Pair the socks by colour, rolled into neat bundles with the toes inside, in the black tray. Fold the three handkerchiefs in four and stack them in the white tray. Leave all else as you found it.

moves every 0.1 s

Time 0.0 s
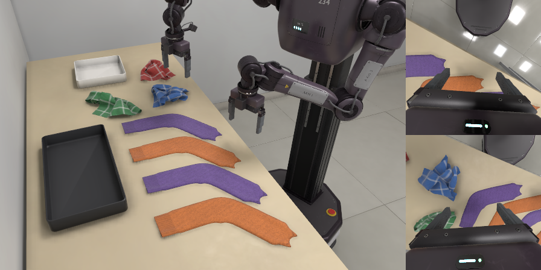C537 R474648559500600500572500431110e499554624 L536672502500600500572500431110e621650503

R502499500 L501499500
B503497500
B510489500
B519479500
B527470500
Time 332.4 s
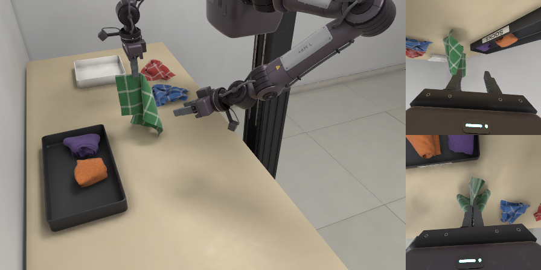C537 R441633524500600500464500593002e434539593 L482641479418545537453487412051e591554445

R498465502e506478504
R498466501e510473502
R497468502e510474502
R498469502e511475502
R498469501e512475502
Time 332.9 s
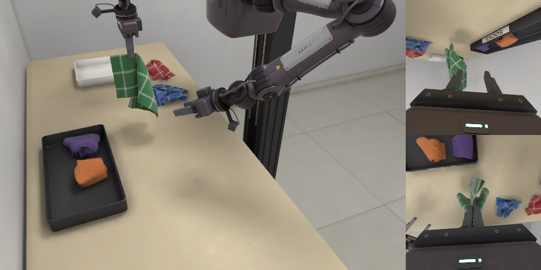C537 R439615524500600500465500593002e439525596 L482641479419545537453487412051e591554445

R499470501e511480502
R498471502e511482502
R498472502e514479501
R498472502e514480501
R499472502e511484501
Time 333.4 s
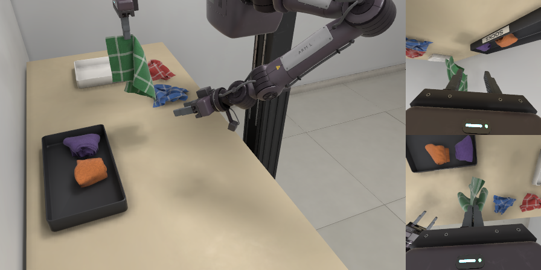C537 R438601524500600500464500593002e446513598 L482641479419545537453487412051e591554446

R499473502e513484500
R499474501e516482499
R499475501e514485499
R499475502e511489499
R499476502e511491498
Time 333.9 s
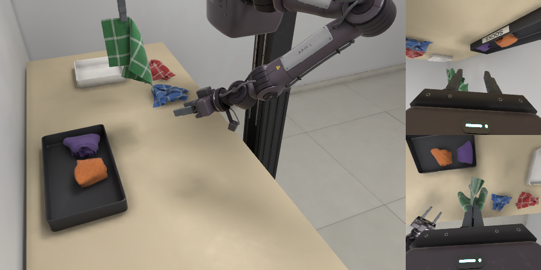C537 R437585524500600500465500593002e453505599 L482641479419545537453487412051e591554445

R499478502e513489497
R499487502e509492497
R500496502
hold
hold
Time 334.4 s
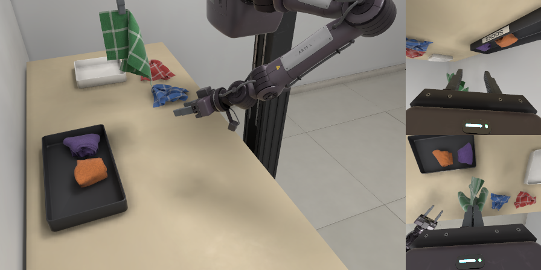C537 R437581524500600500465500593002e457501599 L482641479419545537453487412051e591554445

hold
hold
hold
hold
hold
hold
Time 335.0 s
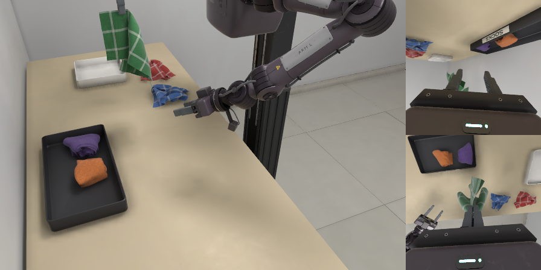C537 R437581524500600500465500593002e457501599 L482641479419545537453487412051e591554445

hold
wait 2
L495500509505505502500
L489500516509511505497e470510481
L486500518510513506500
L486500518511513505500
